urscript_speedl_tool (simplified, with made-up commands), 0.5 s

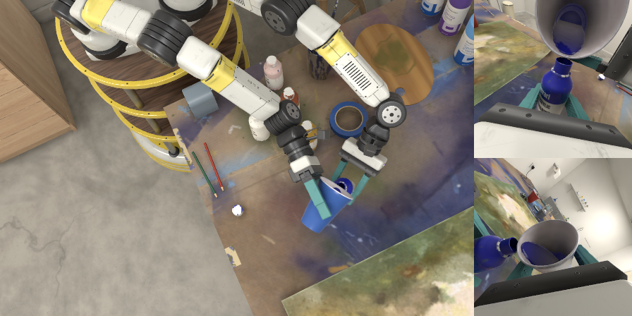R 48 1296 310, 40 19 -90, -24 -93 -30, 78. L 87 1405 385, -46 63 -62, -80 1 60, 53. Camera 1517, -13 93 33, 99 14 0

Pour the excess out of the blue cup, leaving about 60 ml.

right: speedl(in_tool([-0.004, -0.009, 0.003, 0.08, 0.00, 0.14]), a=5)
right: rq_move(76)
left: speedl(in_tool([0.000, 0.000, 0.000, 0.00, 0.00, 0.00]), a=5)
left: rq_move(143)
